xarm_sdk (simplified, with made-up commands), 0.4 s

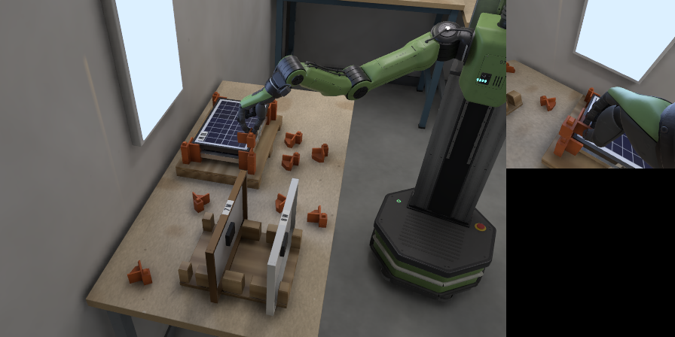R 622 -611 180, 22 2 -98, 27 -96 4, 2, tips 15 36 124, 24 54 125, 6 53 124, -10 43 56. Base. Camera 1624 -70 972, -68 -36 -64, -46 89 0
arm.set_servo_cartesian([622.1, -610.7, 180.0, 177.9, -12.5, 15.9])
arm.set_gripper_position(18)
arm.move_thumb(15.5, 36.0, 124.0)
arm.move_index(23.7, 53.5, 125.1)
arm.move_middle(6.1, 52.6, 124.1)
arm.move_ring(-10.0, 43.0, 56.0)
base.move(0.0, 0.0, 0.0)

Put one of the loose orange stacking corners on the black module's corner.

arm.set_servo_cartesian([619.3, -611.3, 152.4, 176.6, -11.2, 16.2])
arm.set_gripper_position(0)
arm.move_thumb(17.0, 53.2, 117.9)
arm.move_index(21.8, 45.4, 121.9)
arm.move_middle(5.4, 44.1, 119.5)
arm.move_ring(-10.0, 43.0, 56.1)
